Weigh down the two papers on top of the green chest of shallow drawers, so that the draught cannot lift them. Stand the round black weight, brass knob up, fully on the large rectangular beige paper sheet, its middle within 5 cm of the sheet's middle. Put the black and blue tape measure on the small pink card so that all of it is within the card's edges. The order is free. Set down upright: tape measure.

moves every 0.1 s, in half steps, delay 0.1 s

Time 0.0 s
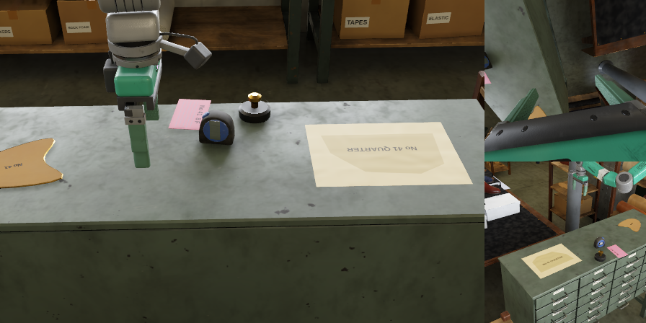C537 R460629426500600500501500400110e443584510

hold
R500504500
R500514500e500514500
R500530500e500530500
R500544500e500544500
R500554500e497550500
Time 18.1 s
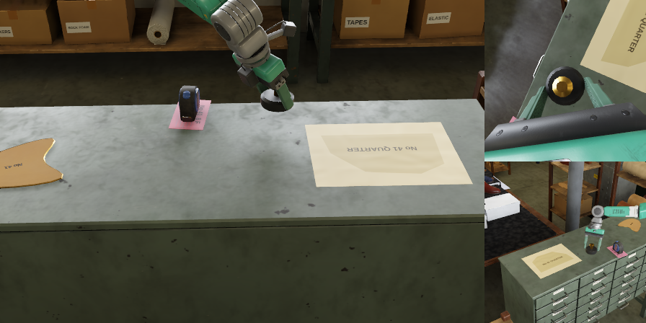C537 R517671525537590525556501417072e434601566

R590494430500542497500e547486434
R590496430499540498500e546490427
R588496431499538498500e545490420
R585494436500532497500e540492414
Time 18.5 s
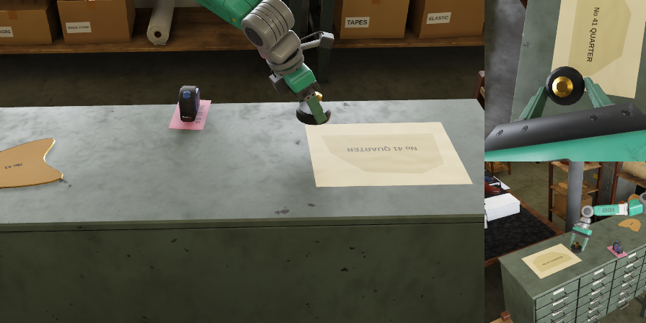C537 R535671511542590513530500405072e443599551

R571494445500522497500e534496414
R556496455502514499500e525496421
R532496476e514496452
Re506496485
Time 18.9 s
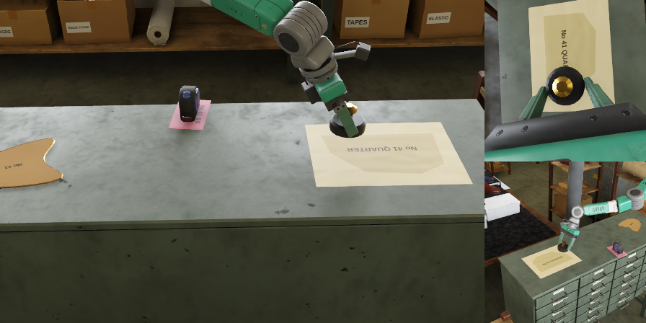C537 R548671501544589507515500401072e448598536

hold
R501498502
hold
hold
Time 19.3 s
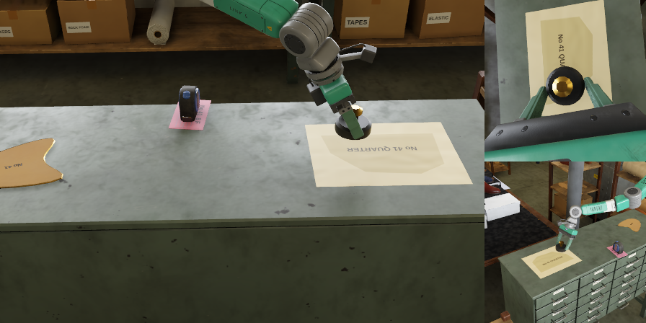C537 R549671500545589507515500401072e448598535

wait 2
R503496500
hold
R503496500
hold
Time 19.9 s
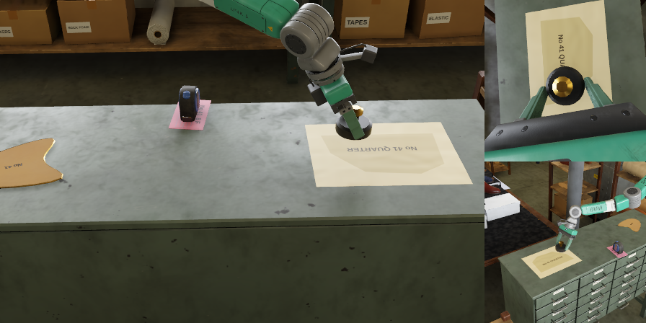C537 R549671501544589507515500401072e448598535

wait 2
B504500500
B517500500
B531500500
B539500501
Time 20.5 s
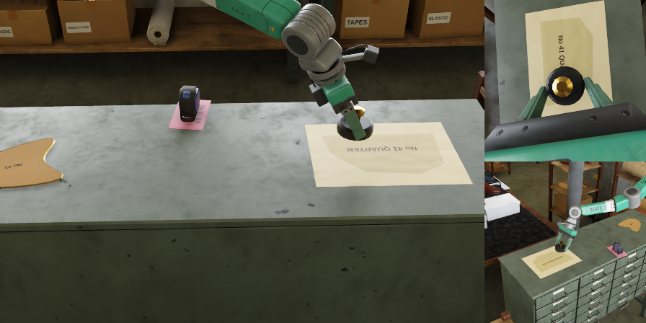C537 R553671501544589507515500401072e455598535

B534500501
B520500500
hold
hold
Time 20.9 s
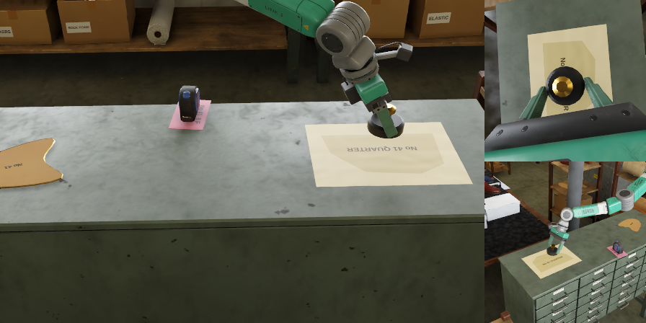C537 R566671501544589507516500401072e465598535

hold
hold
hold
hold
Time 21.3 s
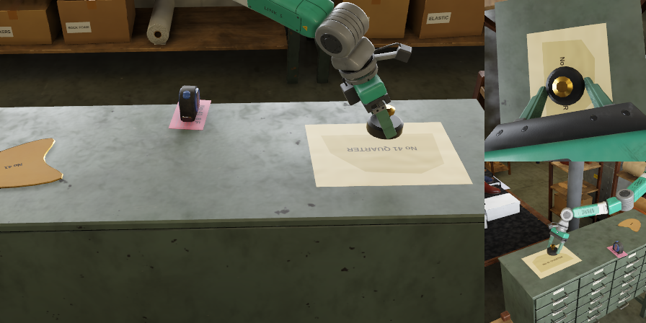C537 R564671501544589507516500401072e464598535

R500520500
R500542500
R499556498
R502550499
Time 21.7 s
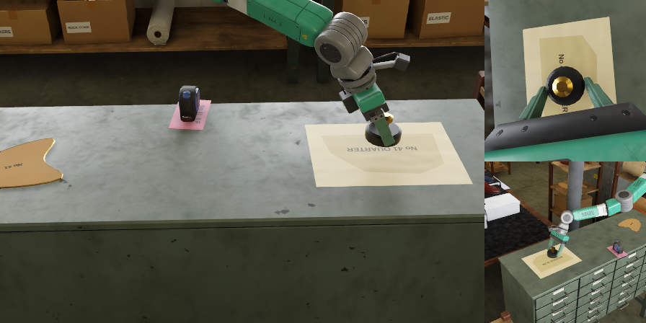C537 R564678501544589507516500401072e463601532

R502538499499500498500
R502524499
R502510499
hold
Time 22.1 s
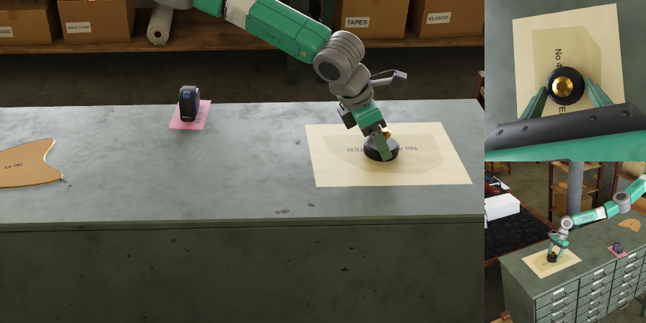C537 R565684501545589507516500401072e463605529

hold
R500496500
hold
hold
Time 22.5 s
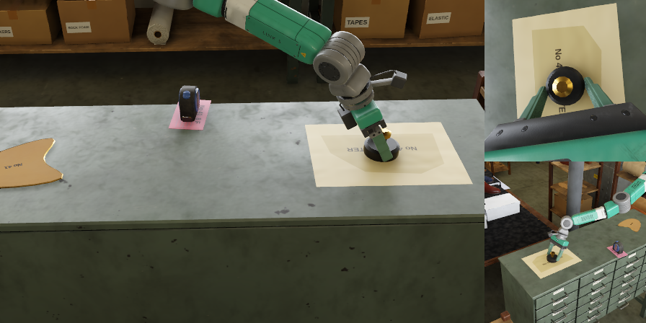C537 R564684501545589507516500401072e463605529

hold
R503500500500500500512
hold
hold
hold
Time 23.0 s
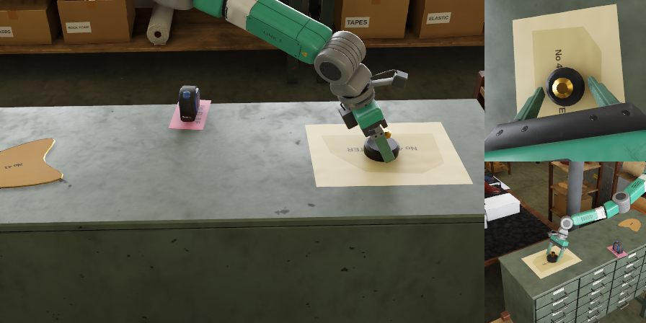C537 R565684501545589507516500401084e463605529

R499500498500500500524
R494486500
R489466499
R482440500
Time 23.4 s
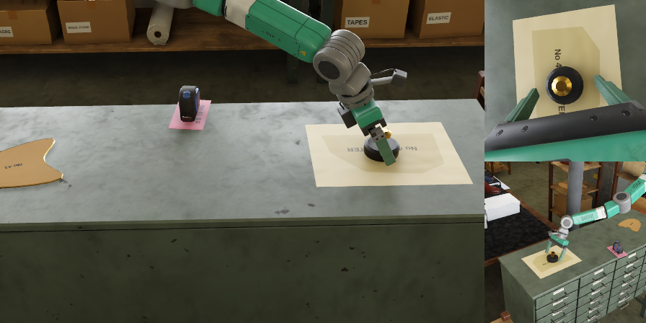C537 R564681501545589507516500401108e463604532

R476420497
R473412496e498458559
R473410496e498454551
R476422497
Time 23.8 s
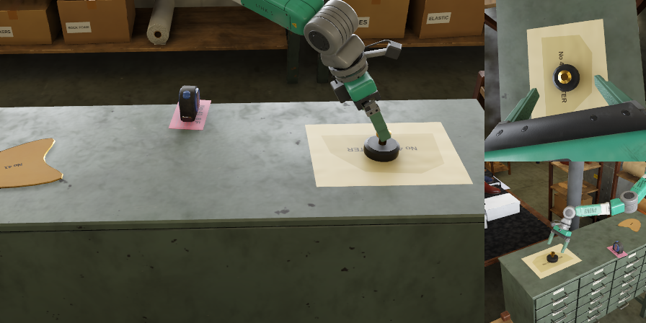C537 R559664500545589507516500401108e462596544

R480438498
R487460497
R493476498
hold
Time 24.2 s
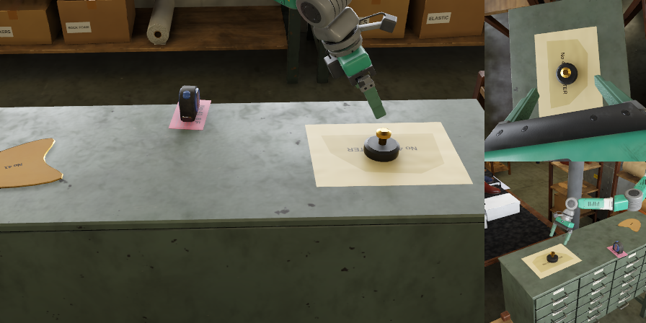C537 R556655500545589507516500401108e461592548

hold
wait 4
R499500498
hold
hold
